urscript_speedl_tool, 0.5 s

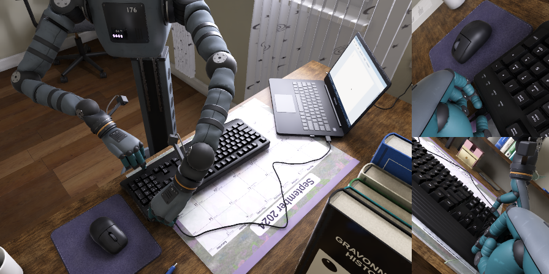R -191 694 589, 30 93 -21, 75 -36 -56, 0, tips 21 44 80, 17 49 125, 6 43 74, -10 40 66, -22 39 60. L -102 716 438, 5 99 9, 83 -9 55, 5, tips 17 -32 106, 19 -58 108, 7 -45 63, -10 -43 56, -22 -42 51. Camera 725, -1 70 72, 100 1 0

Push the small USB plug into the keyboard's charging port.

speedl(in_tool([0.000, 0.000, 0.000, 0.00, 0.00, 0.00]), a=5) # right
rq_move(255) # right
set_thumb([0.000, 0.000, 0.000]) # right
set_index([0.000, 0.000, 0.000]) # right
set_middle([0.000, 0.000, 0.000]) # right
set_ring([0.000, 0.000, 0.000]) # right
set_little([0.000, 0.000, 0.000]) # right
speedl(in_tool([-0.007, 0.001, 0.003, 0.12, -0.05, -0.07]), a=5) # left
rq_move(239) # left
set_thumb([0.000, -0.002, 0.000]) # left
set_index([-0.001, -0.003, 0.000]) # left
set_middle([0.000, 0.002, 0.018]) # left
set_ring([0.000, 0.003, 0.014]) # left
set_little([0.002, 0.005, 0.011]) # left
